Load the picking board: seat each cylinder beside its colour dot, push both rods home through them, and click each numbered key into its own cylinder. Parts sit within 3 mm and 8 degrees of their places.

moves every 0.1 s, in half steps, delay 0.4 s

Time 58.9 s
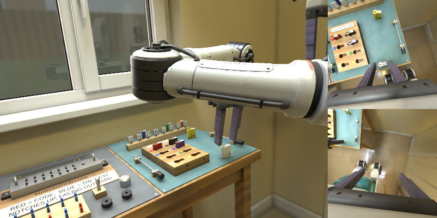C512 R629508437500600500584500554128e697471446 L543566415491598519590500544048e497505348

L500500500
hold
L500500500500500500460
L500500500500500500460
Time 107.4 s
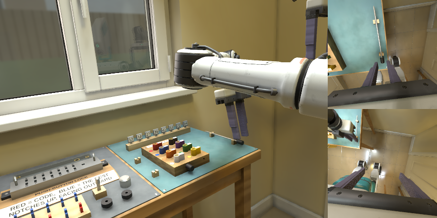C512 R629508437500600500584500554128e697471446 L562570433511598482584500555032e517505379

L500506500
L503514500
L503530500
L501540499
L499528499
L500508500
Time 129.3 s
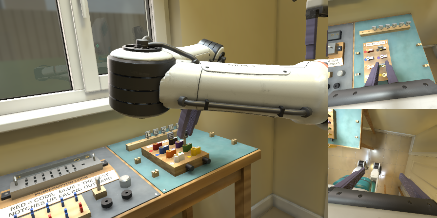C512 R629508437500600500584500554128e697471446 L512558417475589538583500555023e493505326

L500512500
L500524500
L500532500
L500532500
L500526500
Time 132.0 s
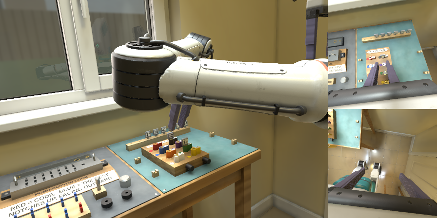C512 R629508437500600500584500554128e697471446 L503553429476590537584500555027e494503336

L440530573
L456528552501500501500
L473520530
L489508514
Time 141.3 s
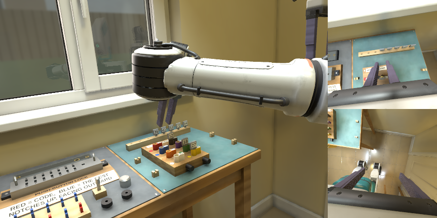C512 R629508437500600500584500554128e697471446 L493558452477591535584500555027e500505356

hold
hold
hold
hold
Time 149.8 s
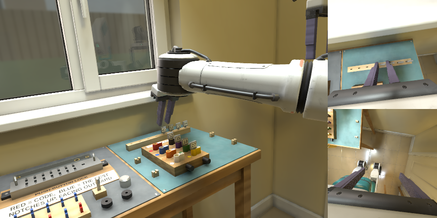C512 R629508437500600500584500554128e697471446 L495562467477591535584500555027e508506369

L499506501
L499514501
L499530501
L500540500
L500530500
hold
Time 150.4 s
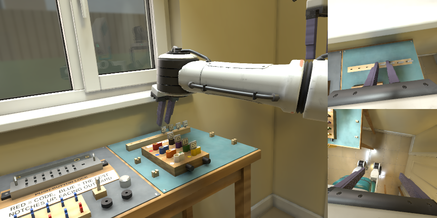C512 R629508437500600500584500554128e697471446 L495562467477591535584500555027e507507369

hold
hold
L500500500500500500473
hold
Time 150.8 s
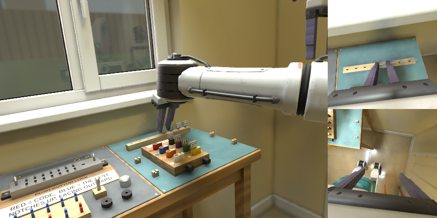C512 R629508437500600500584500554128e697471446 L495569468477591535584500555027e507510369

hold
hold
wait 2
L500482500
L500454500
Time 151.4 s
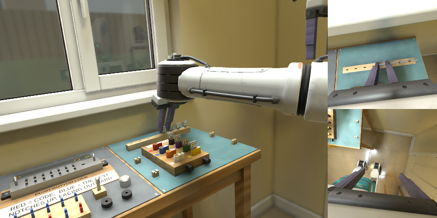C512 R629508437500600500584500554128e697471446 L495569468477591535584500555023e507510369

L501430490
L504424467
L509434441
L512454415501500499500
L513472400e458482407
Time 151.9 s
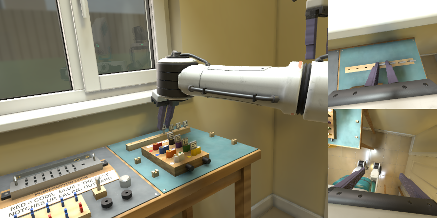C512 R629508437500600500584500554128e697471446 L495562467477591536584500555023e507506368

L513486391500500500500
L516498388
L516504388500500500500
L515510390
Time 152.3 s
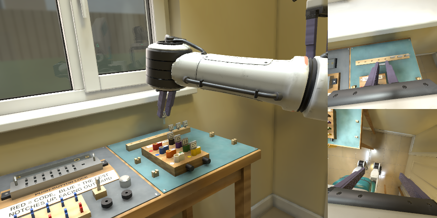C512 R629508437500600500584500554128e697471446 L497550453476590537584500555023e499500352

L515516390
L516522391
L515528393500500500500
L512530412
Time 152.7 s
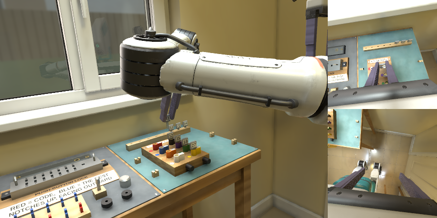C512 R629508437500600500584500554128e697471446 L500548432475589538584500555023e494501335

L509528446
L504520476
L501510493
hold
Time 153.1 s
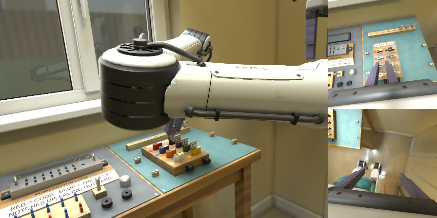C512 R629508437500600500584500554128e697471446 L503553408475589539584500555023e493506313

hold
hold
hold
hold
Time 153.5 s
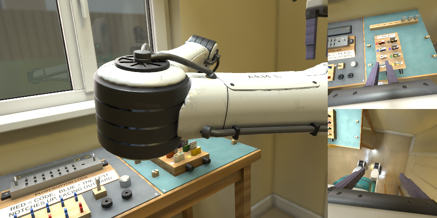C512 R629508437500600500584500554128e697471446 L504557400475589538584500555023e494509305

L500502500
L500506497
L500508497497498500500
L500506500
L500508500500500500500
L500510500
hold
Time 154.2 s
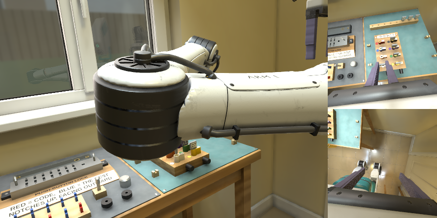C512 R629508437500600500584500554128e697471446 L504557400475589538584500555023e494509305

L500502500
hold
hold
L500512500
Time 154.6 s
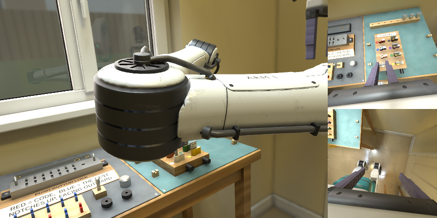C512 R629508437500600500584500554128e697471446 L504559400475589538583500555023e494510305

L500524500
L500532500
L500532500
L500524500
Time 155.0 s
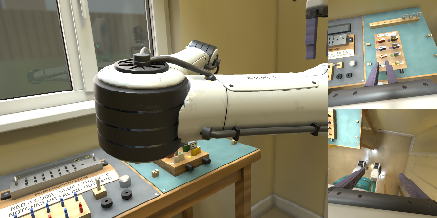C512 R629508437500600500584500554128e697471446 L504560400475589538583500555023e494510305

hold
L499510499
L499504499
L500502500
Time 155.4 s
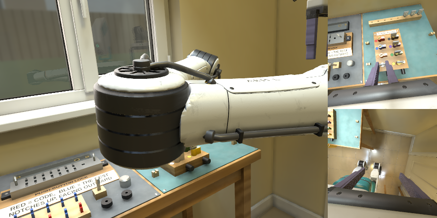C512 R629508437500600500584500554128e697471446 L504564400474589538583500555023e494511305

hold
hold
L501502499499500499510
L501502499499500499504
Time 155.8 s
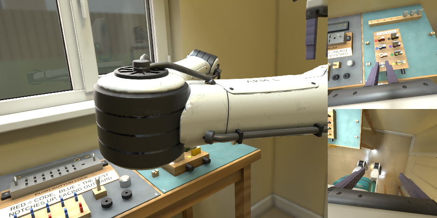C512 R629508437500600500584500554128e697471446 L504564400475589538584500555023e494511305

hold
L500500500500500500500
hold
hold
L499484501
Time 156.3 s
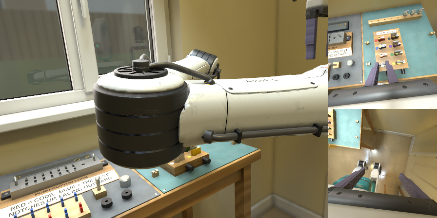C512 R629508437500600500584500554128e697471446 L504564400475589537583500555033e494511305

L499454501e500480500
L500438517
L500442548
L498462581
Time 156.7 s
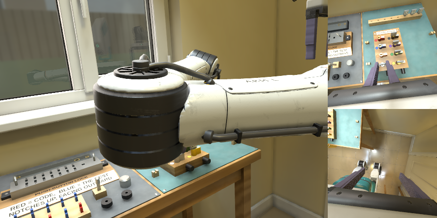C512 R629508437500600500584500554128e697471446 L504564400475589537583500555027e494511305

L498484600499500499500
L498502609
L498512612500500500500
L497516610e517490596
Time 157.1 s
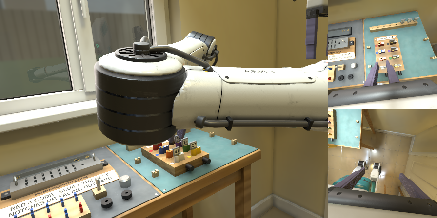C512 R629508437500600500584500554128e697471446 L504552407475589537584500555027e493505316

L498520609500500500500
L498520609
L497524610
L497526610
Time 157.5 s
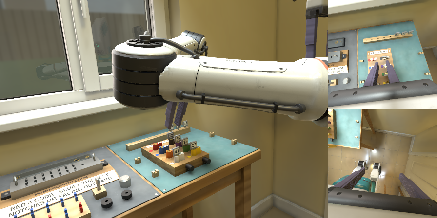C512 R629508437500600500584500554128e697471446 L503552428476590536583500555027e494503334

L498528609501500501500
L497524590
L497516559
L497508531503500500500
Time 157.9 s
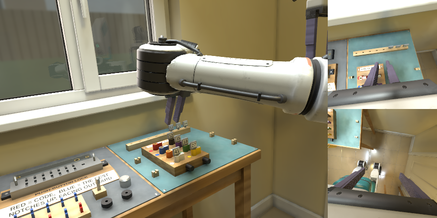C512 R629508437500600500584500554128e697471446 L503557455477591535583500555027e503503361

L497504511
hold
hold
hold
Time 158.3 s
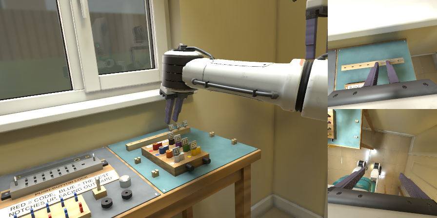C512 R629508437500600500584500554128e697471446 L503561471477591535583500555027e511505373

hold
hold
hold
L499506501
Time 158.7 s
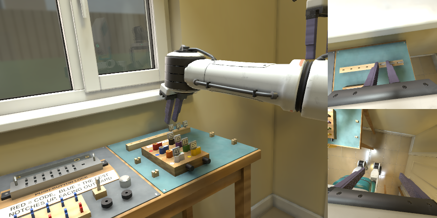C512 R629508437500600500584500554128e697471446 L503562472477591536583500555027e512506374

L497514503
L500530503
L501540501
L500528500
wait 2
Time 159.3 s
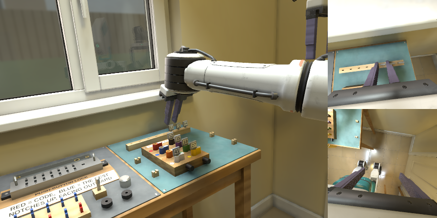C512 R629508437500600500584500554128e697471446 L502563473477591536583500555027e512507374

L500500500
hold
L500500500500500500473
hold
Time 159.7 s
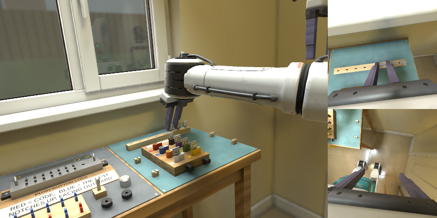C512 R629508437500600500584500554128e697471446 L502569473477591536583500555027e511509374

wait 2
L500496500
L500470500
L499440499
L500432489
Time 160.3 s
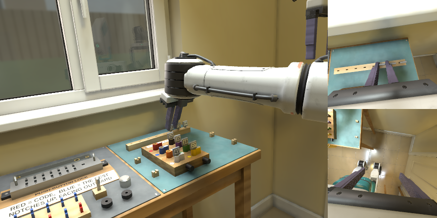C512 R629508437500600500584500554128e697471446 L502569473477591536583500555023e511509374

L500438475
L495448443
L493456414500500500500
L493470397
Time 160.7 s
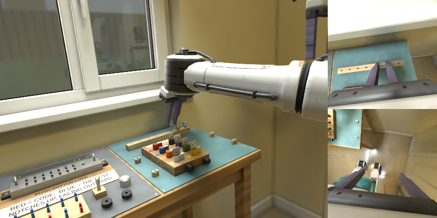C512 R629508437500600500584500554128e697471446 L502560472477590536583500555023e511504373

L493484391500500500500
L493496388500500500500
L493504388500500500500
L493512388500500500500
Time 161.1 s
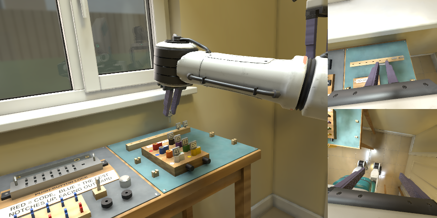C512 R629508437500600500584500554128e697471446 L501549458476590537583500555023e502500358

L493518391e482510394
L493524391499500501500
L495530398
L496530428
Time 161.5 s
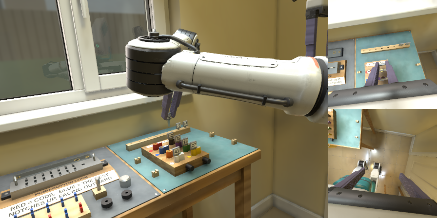C512 R629508437500600500584500554128e697471446 L500548437475589538583500555023e495501341

L496526462499500499500
L499516484
hold
hold
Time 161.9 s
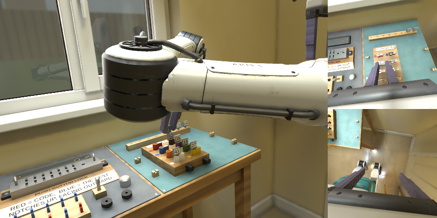C512 R629508437500600500584500554128e697471446 L499554412474589539584500555023e493506314

hold
hold
hold
hold
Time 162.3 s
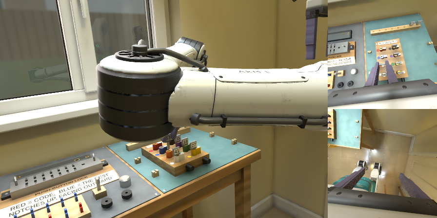C512 R629508437500600500584500554128e697471446 L499556408475589538584500555023e493507312

L499504501
L499506501
L500506500
L501506499
L500508500
L500510500
hold
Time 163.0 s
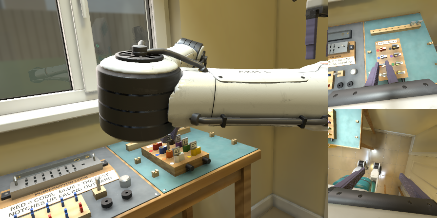C512 R629508437500600500584500554128e697471446 L498557409475589538584500555023e493507312

L499502499
hold
L500500500
L500502500
